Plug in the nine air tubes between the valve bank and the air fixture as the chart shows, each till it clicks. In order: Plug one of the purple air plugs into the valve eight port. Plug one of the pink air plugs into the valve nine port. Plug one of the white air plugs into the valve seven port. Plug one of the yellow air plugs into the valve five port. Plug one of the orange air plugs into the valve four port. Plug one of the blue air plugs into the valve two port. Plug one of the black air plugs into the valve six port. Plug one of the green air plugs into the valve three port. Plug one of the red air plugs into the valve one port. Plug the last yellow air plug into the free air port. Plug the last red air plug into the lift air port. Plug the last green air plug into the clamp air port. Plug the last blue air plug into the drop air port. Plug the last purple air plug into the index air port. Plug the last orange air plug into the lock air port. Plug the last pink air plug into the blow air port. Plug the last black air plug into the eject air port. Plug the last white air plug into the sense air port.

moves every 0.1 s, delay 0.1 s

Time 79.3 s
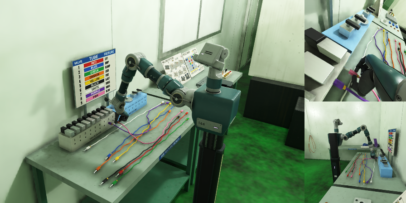C524 R453733666477597496545514588003t518533607i518557608m506545562r490543556l478542551e484607629

R490500505
R489499506
R489500505
R488499506
R488500506
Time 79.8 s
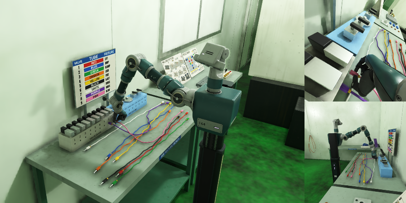C524 R449733668477597496546514588002t514534607i519558608m506545562r490543556l478542551e484609630

R488500506
R491500504t506517488i503483491
Rt506516490i503482489
R497500500
R502500498
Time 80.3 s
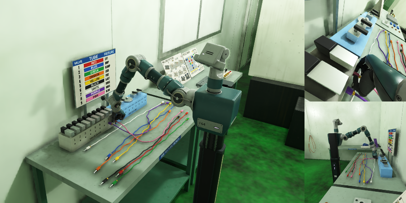C524 R446733670477597497546514588002t514534607i518558608m506545562r490543556l478542551e483611631

R504500497
R505500496
R505500496
hold
hold
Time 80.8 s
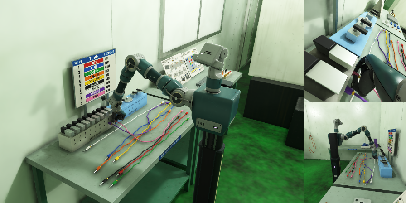C524 R447733670476597497545514588002t516534607i519557608m506545562r490543556l478542551e483609631

hold
R500500499
R497500501
R495499502
R495500502
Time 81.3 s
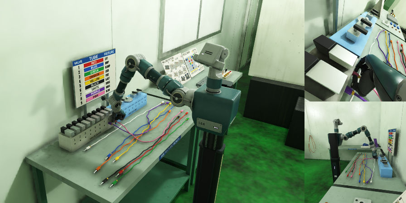C524 R447733670477597496546514588002t516534607i519557608m506545562r490543556l478542551e484610631

R497500501
R499500499
R501500498
R502500497
hold
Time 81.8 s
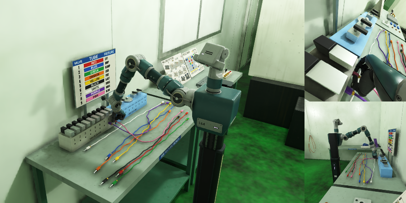C524 R447733670477597497545514588002t516534607i519557608m506545562r490543556l478542551e483610631

hold
Rt501513493i502487492
Rt501505498i501495498
Rt500499500i499500500
R501498498t499498500i498501500
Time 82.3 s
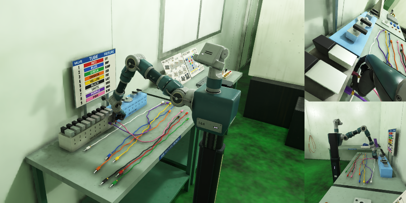C524 R447733670477597496546514588003t516534607i520558609m506545562r490543556l478542551e483610631

R505494496i499502500
R511488493t500497500i500502500
R519480489501500500500t500495500i500507499m500500502r500499501l500499501e509481497
R523476483502501500500t501496500i499507499m500499506r500499502e510476493
R514481470503501501500i499505499m500499508r500498506l501498505e505482490
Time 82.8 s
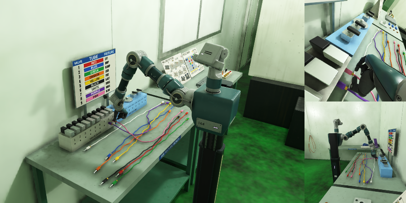C524 R452727666477597497545514588011t516529607i518563608m506545564r490543556l478541551e486604629

R499488458503501501500t501500500m500499507r500499504l501499504
R484497451503501500500m500500505r500499506l501499506
R476502450503502500500t501500500m500500504r500499505
R474505450503502501500l500499503
R474504450503501501500
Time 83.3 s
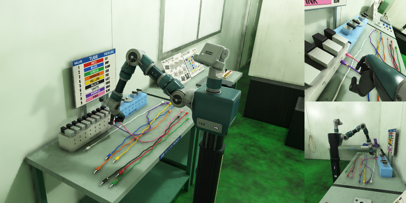C524 R446724644476597504548509588012t517528607i518566608m506543573r490540564l479539558e485600624

R475504450503501501500r500500501l500500501
R475504450503501501500e484534501
R474505451502501501500
R473505451502501501500
R474506451503500501500
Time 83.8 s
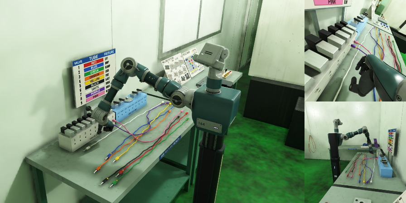C524 R431726619475596510549504587013t517527607i518567608m506543574r490540566l478539560e477615623

R476508453503500501500
R479512461503501501500
R484515470502502501500e501587496
R489514478502501501500e502562487
R493509483e500537484
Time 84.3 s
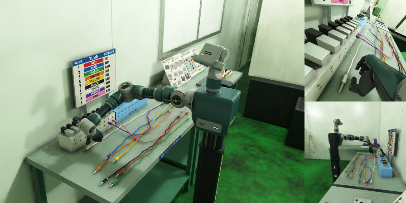C524 R419732598475596514551501586013t517527607i518567608m506543574r490540566l478539560e472653623

R497504491
hold
hold
hold
hold
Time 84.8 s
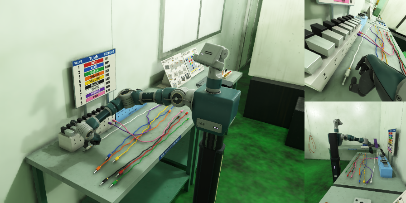C524 R417734595473595515550500586013t517527607i518567608m506543574r490540566l478539560e472662619

hold
hold
R502499501
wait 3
R502499501501496500500
R502499502502491499500
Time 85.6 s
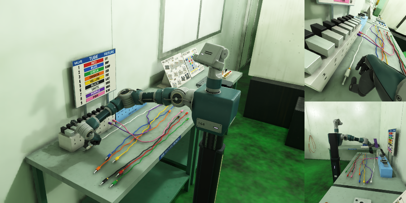C524 R417734595473595515550500587013t517527607i518567608m506543574r490540566l478539560e472662620

R502499504503486499500
R501498505503482498500
R502499505504478497500
R502499505505475497500
R502499505505474498500
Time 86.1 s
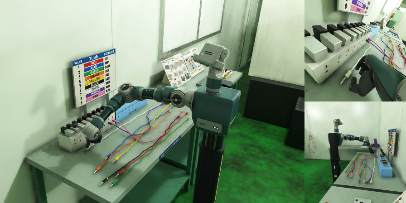C524 R417734597473595512521493598013t517527607i518567608m506543574r490540566l478539560e472655623

R501498506505475498500
R501499506505475497500
R501499505505475497500
R502499505505475497500
R502499505505475497500
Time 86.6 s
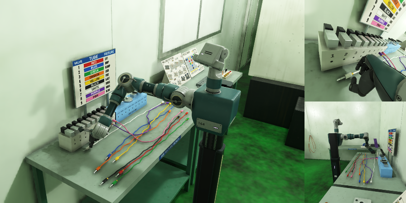C524 R418734600473596508474485595013t517527607i518567608m506543574r490540566l478539560e472639624

R501499506505474498500
R501499506505474498500
R501498506505475497500
R501498505505476497500
R501499505504478498500
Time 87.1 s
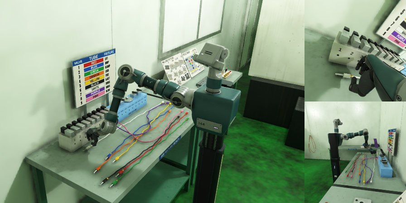C524 R418734603476597504433480572013t517527607i518567608m506543574r490540566l478539560e473625622

R501499504504481498500
R501499503503486499500
R501499502502490499500
hold
hold
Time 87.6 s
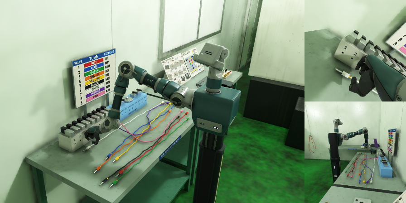C524 R418734604478598503416479550013t517527607i518567608m506543574r490540566l478539560e474618620

hold
R499505498499500499500
R497511496498500498500
R495517495498500498500
R495519496499500498500
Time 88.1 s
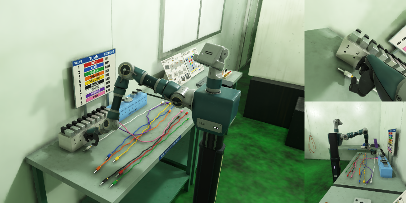C524 R417737603480598501415482550013t517527607i518567608m506543574r490540566l478539560e473620620

R498517497
R500512499
R502506500499500500500
hold
hold
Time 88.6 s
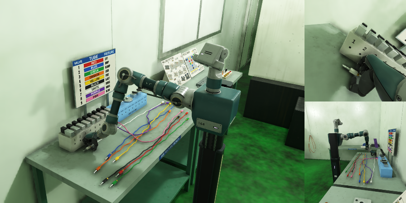C524 R416744602482598500415484550013t517527607i518567608m506543574r490540566l478539560e472628622

hold
Rt500503499i500497500
R501500500t500505499i500495500
Rt500505500
R501500500i500495500
Ri500495500
Rt500501500i501495500
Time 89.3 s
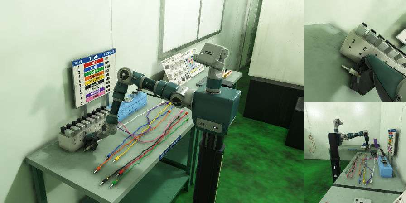C524 R416744602482598500415484550005t517532607i518562608m506543574r490540566l478539560e472628622

Rt500502500i500499500
Rt501504497i501494497m500500499r500500499l500500499
Rt501511494i502488493m500500497r500500497l501500497
Rt502515491i504483489
Rm500500497r500500497l501501497
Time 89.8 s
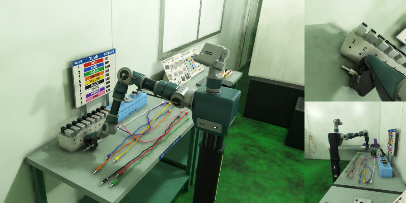C524 R416744602482598500415484550002t518534606i518559608m506543572r490540564l479539558e472629622

Rt502516492i504482489m500500497r500500497l501500498
Rm500500497l500500498
R501499500i504482488m500500497r500500497l500500498
R501498500
R501495500t501516491m500500497r500501497l500501498
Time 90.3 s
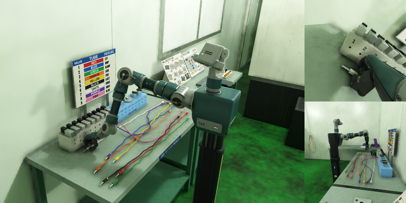C524 R416744602482598500415484550002t518534606i518558609m506543568r490540560l479540554e472628622

R502492500
R504486499500504500500m500500497r500501498l500501498
R507482499499510500500
R512480498498517500500
R515479497498522500500m500501499r499501499l500501499
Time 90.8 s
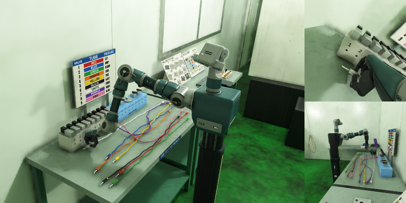C524 R417738602482598501420485558002t518534606i518558609m506544564r490541557l478541552e473624621

R517479496497526499500
R519480496497527499500e501495499
R522482496497528499500e500498499
R524486497497528499500
R525489502497528499500
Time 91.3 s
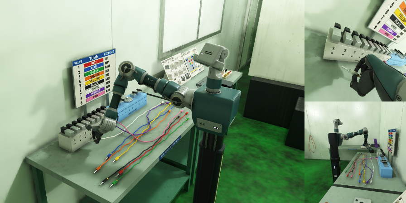C524 R427728600483599505456488589002t518534606i518558609m506544563r490542556l478542551e474620620

R527493510497528499500
R528496525497528499500
R528498538497528499500
R527498548497528500500
R527499552497528500500
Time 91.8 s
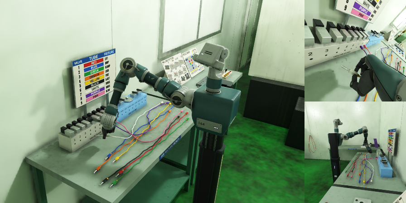C524 R440725611487599507504493600002t518534606i518558609m506544563r490542556l478542551e476615621

R527499553497527499500
R526500552497526499500
R520506545498522500500t501516492i504482487r500501499
R511512535498517500500
R502516522499510499500
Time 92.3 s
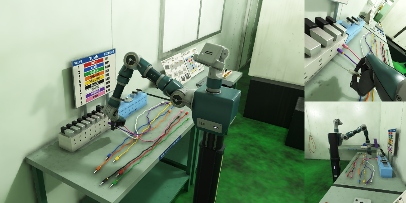C524 R453727636491599508547498588002t518534606i518558609m506544563r490542556l478542551e481606624

R496516510
R497510503
hold
hold
hold
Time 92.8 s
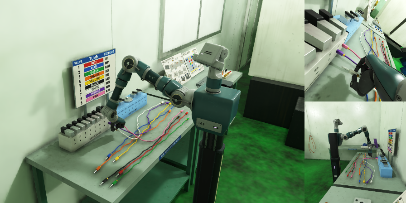C524 R452732640492599507552498585002t518534607i518558609m506544563r490543556l478542551e479611625

R494500503501499501500
R486501508501498503500
R481502511502497503500
R481501511502497503500
R486500508
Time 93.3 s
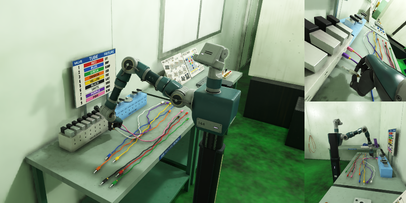C524 R446733644489599509549497587002t518534607i518558609m506544563r490543556l478542551e478613625

R491499506
R494499504
R495499503
hold
hold
